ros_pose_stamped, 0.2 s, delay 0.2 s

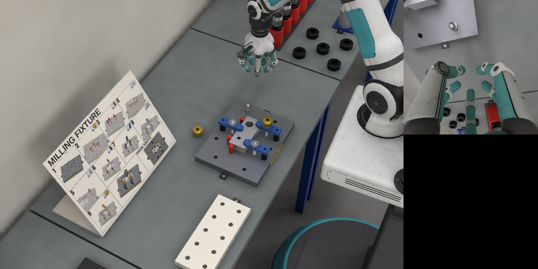R 518 -217 131, -1 1 -100, 35 -93 -1, 45, tips 0 -30 147, 29 -9 147, 18 25 147, -18 24 146, -28 -9 146. Base. Camera 18 1176 1497, 30 -58 -76, -90 -44 -2
pose: {position: {x: 0.5181, y: -0.2167, z: 0.1315}, orientation: {x: -0.984, y: -0.180, z: 0.002, w: 0.004}}
gripper: {position: 0.0449}
thumb: {thumb_x: 0.0000, thumb_y: -0.0304, thumb_z: 0.1470}
index: {index_x: 0.0288, index_y: -0.0090, index_z: 0.1469}
middle: {middle_x: 0.0183, middle_y: 0.0247, middle_z: 0.1470}
ring: {ring_x: -0.0178, ring_y: 0.0244, ring_z: 0.1462}
little: {little_x: -0.0284, little_y: -0.0090, little_z: 0.1462}
base: {forward: 0.0000, left: 0.0000, turn_left: 0.000}

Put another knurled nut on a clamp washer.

pose: {position: {x: 0.5699, y: -0.3027, z: 0.1299}, orientation: {x: -0.935, y: -0.353, z: 0.003, w: 0.000}}
thumb: {thumb_x: 0.0000, thumb_y: -0.0297, thumb_z: 0.1467}
index: {index_x: 0.0282, index_y: -0.0097, index_z: 0.1470}
middle: {middle_x: 0.0182, middle_y: 0.0247, middle_z: 0.1470}
ring: {ring_x: -0.0179, ring_y: 0.0244, ring_z: 0.1462}
little: {little_x: -0.0287, little_y: -0.0090, little_z: 0.1463}
